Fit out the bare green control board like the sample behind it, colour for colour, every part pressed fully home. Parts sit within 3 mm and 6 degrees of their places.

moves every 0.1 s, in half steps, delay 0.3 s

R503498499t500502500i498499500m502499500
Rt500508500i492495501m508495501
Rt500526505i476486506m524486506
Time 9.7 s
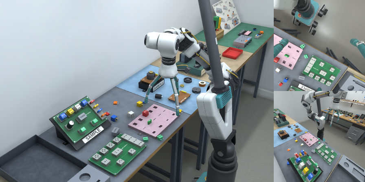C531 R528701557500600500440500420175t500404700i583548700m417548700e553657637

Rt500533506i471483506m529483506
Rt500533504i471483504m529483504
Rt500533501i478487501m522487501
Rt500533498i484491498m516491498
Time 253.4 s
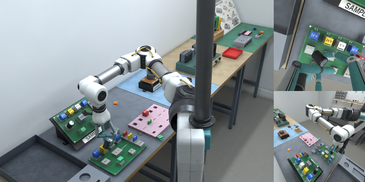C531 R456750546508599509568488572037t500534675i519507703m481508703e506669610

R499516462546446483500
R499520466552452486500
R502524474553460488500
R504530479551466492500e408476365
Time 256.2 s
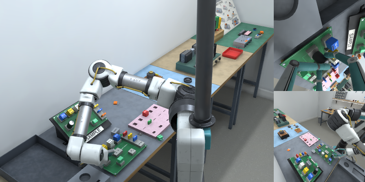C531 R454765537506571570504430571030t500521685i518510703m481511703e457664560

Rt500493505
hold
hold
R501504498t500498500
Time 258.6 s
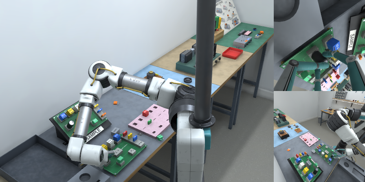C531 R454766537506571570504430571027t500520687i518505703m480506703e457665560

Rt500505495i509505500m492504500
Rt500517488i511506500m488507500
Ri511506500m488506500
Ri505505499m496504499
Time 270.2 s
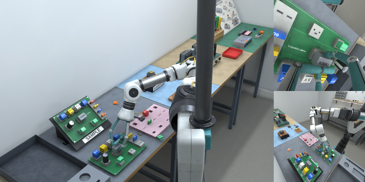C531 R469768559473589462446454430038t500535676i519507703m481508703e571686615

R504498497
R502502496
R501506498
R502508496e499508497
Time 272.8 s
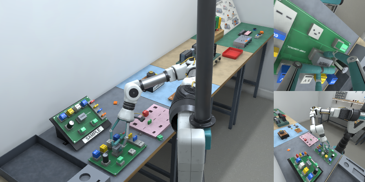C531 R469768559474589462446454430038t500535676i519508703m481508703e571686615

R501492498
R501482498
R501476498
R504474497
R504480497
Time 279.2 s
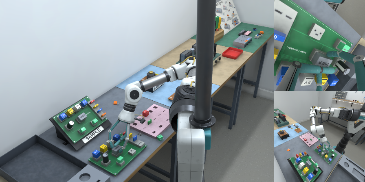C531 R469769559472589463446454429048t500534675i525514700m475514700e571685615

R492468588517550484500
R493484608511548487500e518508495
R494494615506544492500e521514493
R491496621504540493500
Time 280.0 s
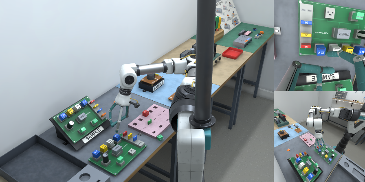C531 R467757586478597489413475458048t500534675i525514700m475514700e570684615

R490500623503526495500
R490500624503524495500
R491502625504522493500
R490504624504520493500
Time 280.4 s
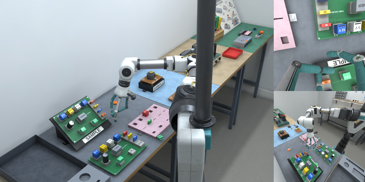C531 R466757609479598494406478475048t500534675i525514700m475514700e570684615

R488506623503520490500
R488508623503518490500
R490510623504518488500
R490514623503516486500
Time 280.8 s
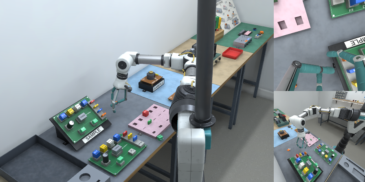C531 R464758632483598497402482488048t500534675i525514700m475514700e565682617

R490518618503514486500
R490524606503512486500
R492528592504510488500
R494532566503506490500
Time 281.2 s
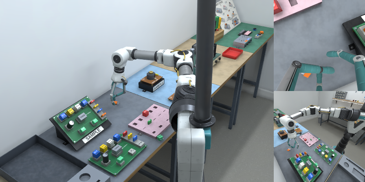C531 R463760655490599498401490499048t500534675i525514700m475514700e552679619

R497532543503504495500
R499522520
hold
hold
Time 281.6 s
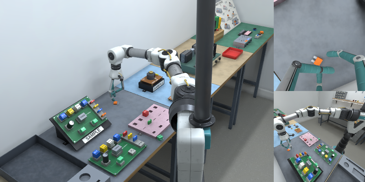C531 R461766672498600499400498505048t500534675i525514700m475514700e534678618

R503496495
hold
Ri496498500m504498500
hold
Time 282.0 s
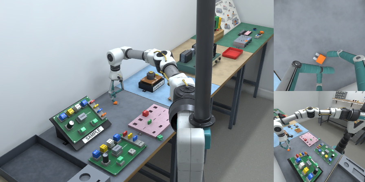C531 R461769676499600499400499506048t500534675i525514700m475514700e530679618

hold
hold
hold
hold
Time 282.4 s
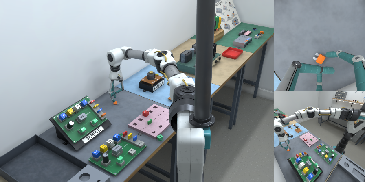C531 R461769675499600500400499506043t500534675i522512700m478512700e530679618

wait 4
R504508506501500498500
R505520513
R505532513
R504534506
R505528498e473514496
R504520497500498500500
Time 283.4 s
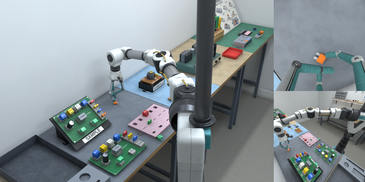C531 R461772677500600500400500506042t500534675i521512700m479512700e527681617

R504510497500486500500
R501502498500472500500
R503498499502456501500
R503496499502444501500
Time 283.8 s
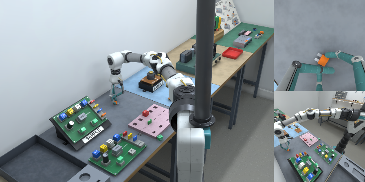C531 R461777678500600500400500506042t500534675i521512700m479512700e525682617

R504496502500434500500
R502494501500430500500
R499494502500428500500
R499494502500428500500
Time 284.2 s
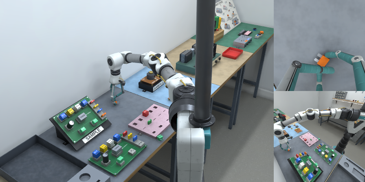C531 R461778679500600500402500482042t500534675i521512700m479512700e524682617

R500496500500428500500
R498496499500428500500
R496496498502428501500
R498494499502430501500
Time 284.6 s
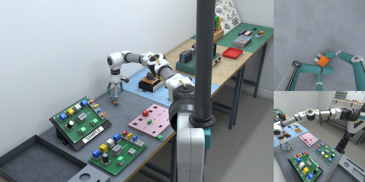C531 R461778680500600499422500438042t500534675i521512700m479512700e521684616

R497496496500428500500
R497496496500428500500
R496496496500428500500
R496494496500430500500
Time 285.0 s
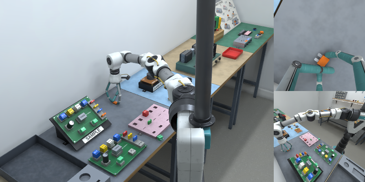C531 R460778681500600500456500410042t500534675i521512700m479512700e519685615

R498494495500434500500
R497496492500440500500
R498496490500450500500
R500494491500462500500
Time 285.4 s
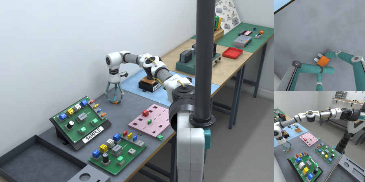C531 R458778682500600499493499400042t500534675i521512700m479512700e517686614

R502494492500478500500
R504494493502490501500
hold
R505494494
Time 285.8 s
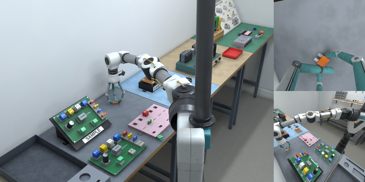C531 R457778681501600499525499403042t500534675i521512700m479512700e515687614

R505494494500500500500
hold
hold
R504494491510502503500
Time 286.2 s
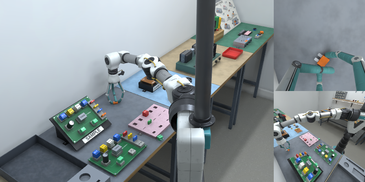C531 R457778681500600500530499405042t500534675i521512700m479512700e516686614

R505494489521504506500
R509492487531504509500
R511492483541506512500
R508494479551508514500
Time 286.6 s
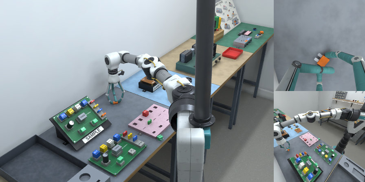C531 R457778681500600501530500405042t500534675i521512700m479512700e517686614

R505494476558508518500
R505496476560508519500
R503498477556506517500
R503500481549506513500
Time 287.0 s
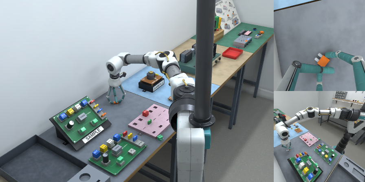C531 R458777681495597525525525407042t500534675i521512700m479512700e536680619

R503502486542506510500
R503502490534506508500
R502500492522504504500
hold
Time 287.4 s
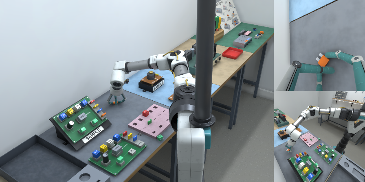C531 R458776680488581557518558420042t500534675i521512700m479512700e547680619

hold
hold
hold
Ri496498500m504498500
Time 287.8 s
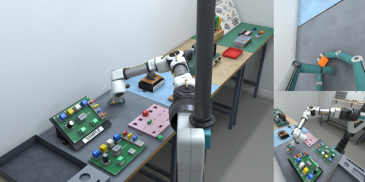C531 R458776680487571569513570430042t500534675i521512700m479512700e546680619

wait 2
Ri495498499m505498499
Ri492497498m507497498
Ri491497497m509497497
Ri489498496m511497496
Ri488499496m513498496
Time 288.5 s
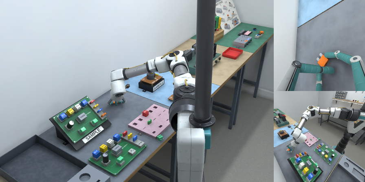C531 R458776680487571569513570430039t500534675i519510700m481510700e546680619

Ri487500496m514499496
hold
hold
R502472496500498500500
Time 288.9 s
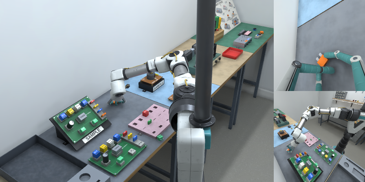C531 R458776680487571569513570430038t500534675i519510699m482509699e546680619

R501446494500496500500
R504414484500488500500
R505396471500478500500
R510394453500462500500
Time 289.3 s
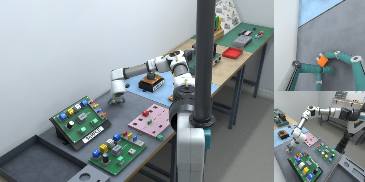C531 R458774680486571569514570430038t500534675i519510699m482509699e547680619

R510406436500448500500
R510426418502440501500e613510476
R506444407501436503500e606514470
R506462398499434502500
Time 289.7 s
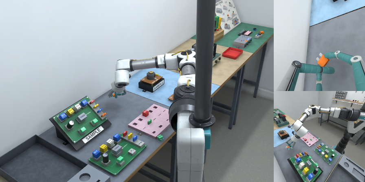C531 R458757674476571566525570433038t500534675i519510699m482509699e559679618

R505472395499434502500
R507482392500436500500
R503486390502438501500
R504490388500438500500e551494474
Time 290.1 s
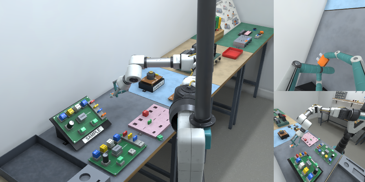C531 R457748654450571549551570450038t500534675i519510699m482509699e582681611

R502492389499438502500e547494477
R502492389499436502500e537496480
R500494388499436502500e525500486
R500498388500438500500e513510491
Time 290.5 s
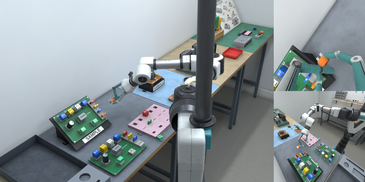C531 R457746636437571530565570470038t500534675i519510699m482509699e590679608

R498498387500438500500e507522495
R497498389499438502500e498526499
R498496387499436502500e489532504
R495498388499436502500e481532511
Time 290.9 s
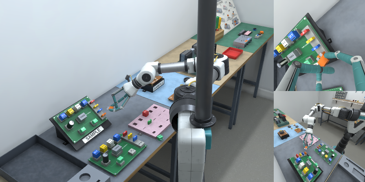C531 R456746615430571505571571496038t500534675i519510699m482509699e595679605

R493498387500436500500e469528518
R493498387500436500500
R495498388500436500500
R494498390499436502500
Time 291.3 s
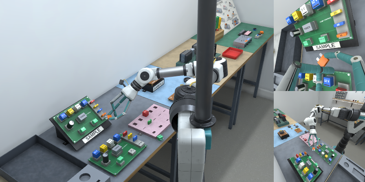C531 R456746591434571474566571526038t500534675i519510699m482509699e592684606

R493502389499436502500
R492504391500436500500
R492508391500436500500
R490510394500434500500
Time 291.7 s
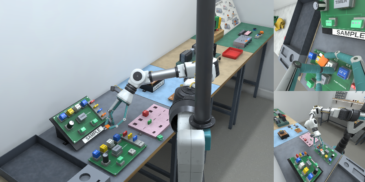C531 R455746572446570453553571546038t500534675i519510699m482509699e585685610

R491516397498434499500
R491526411500440500500
R493536425500448500500e386480510
R497544447500462500500e413486504
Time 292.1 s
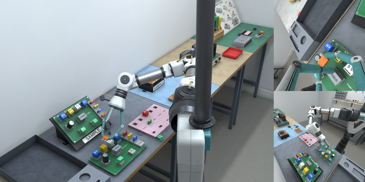C531 R455748553469570436530571563038t500534675i519510699m482509699e567684616

R498544468499476502500e439492501
R501534485
hold
hold
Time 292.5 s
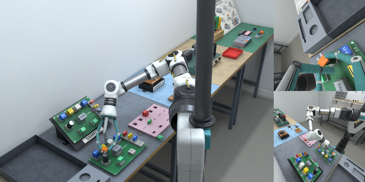C531 R455755540490570430510571569038t500534675i519510699m482509699e545680619

hold
Ri503502500m497502500
Ri504503500m496503500
Ri505503500m495503500
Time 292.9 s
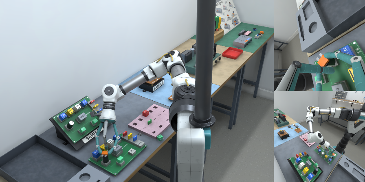C531 R455758539491570429508572569038t500534675i519510699m482509699e541680619

Ri502501500m497501500
Ri499499500m501500500
hold
Ri498499500
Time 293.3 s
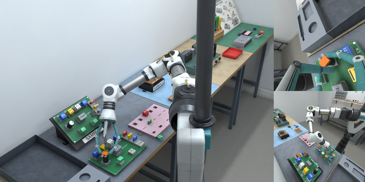C531 R455758539491570429508572569045t500534675i523513699m477512699e542680619

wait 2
R503500499498504499500
R504502502496510500500
R504506502494512499500
R504506500496510500500
hold
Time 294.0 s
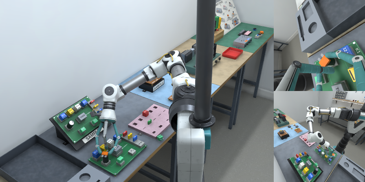C531 R454758539490569429510572568043t500534675i521512699m479512699e543681619

R501500498
hold
hold
Ri496498500m504498500
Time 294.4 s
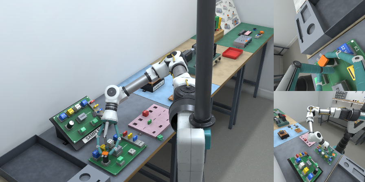C531 R454759539486568428513574566043t500534675i521512699m479512699e545681619

hold
hold
Ri495498500m505498500
Ri493497500m508498500
Ri491497500m510497499
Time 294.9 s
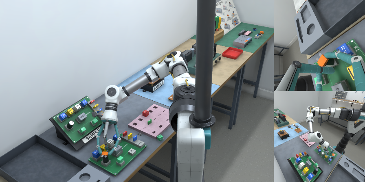C531 R454759539486568428513574566040t500534675i520511700m480511700e545681619

Ri489497498m511498498
Ri487498496m512498496
Ri487500496m511499496
hold
hold
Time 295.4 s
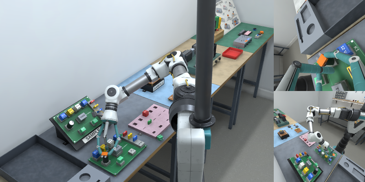C531 R454759539486568428513574566038t500534675i519509701m482509701e545681619

hold
R502488492507494499500
R500480487517486497500
R499474475530476497500
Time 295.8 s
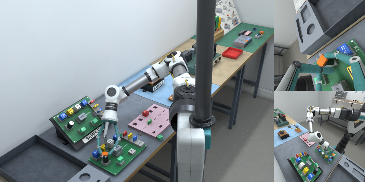C531 R454759539486568428513574566038t500534675i518510701m481510700e545681619

R496478467542470496500
R496482458550466498500
R496486453555462501500e383456480
R498488450558460504500e373446468
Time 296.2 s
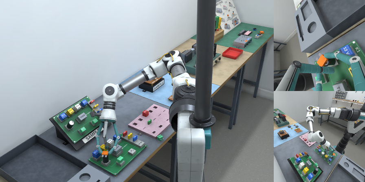C531 R455757538492574433509568573038t500534675i518510701m481510700e540680619

R501490449558460509500
R503492445556460512500
R505496445555460516500e373432432
R505496445555460519500e371426418
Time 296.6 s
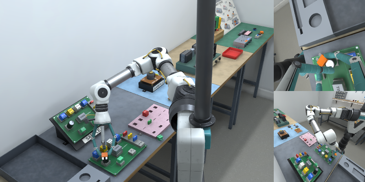C531 R455756532505591459490541591038t500534675i518510701m481510700e520673616

R506496447554460522500
R508496448552460526500
R510498449550460529500
R512500450548460533500
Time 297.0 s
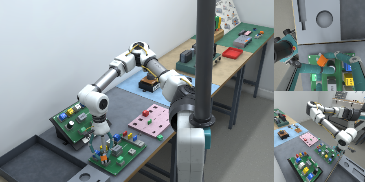C531 R455756525502600494465506593038t500534675i518510701m481510700e496660604

R512502453546460534500
R514504453543462535500
R514504458538464537500
R512502462534466535500
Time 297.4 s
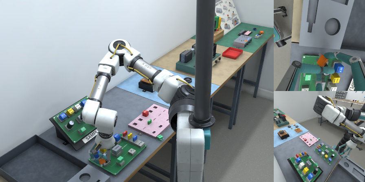C531 R455756519483596524445471578038t500534675i518510701m481510700e473649581

R509502469527470531500
R506500479516482521500
R504500491506492510500
hold
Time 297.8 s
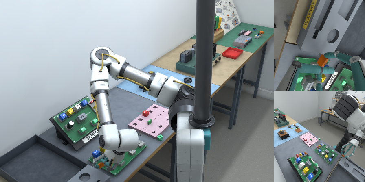C531 R455756512456581539440441554038t500534675i518510701m481510700e458647551

hold
hold
hold
hold
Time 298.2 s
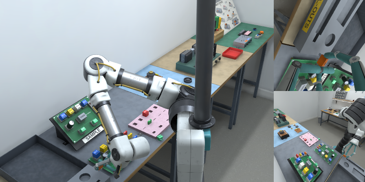C531 R454756510446574540441432545038t500534675i518510701m481510700e454648539

hold
R504500497
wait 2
R501498498
hold
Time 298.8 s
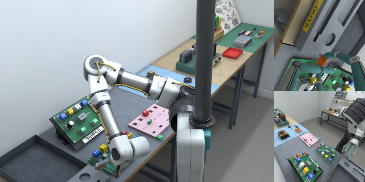C531 R455756510446574540441433545038t500534675i518510701m481510700e454649539

hold
B499497500
B495490500
B488480501
B482470501
B477461501
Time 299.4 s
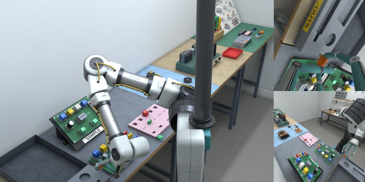C531 R455756510446574540441433545038t500534675i518510701m481510700e454648540

B473453501
B469448502
B467444502
B466443502
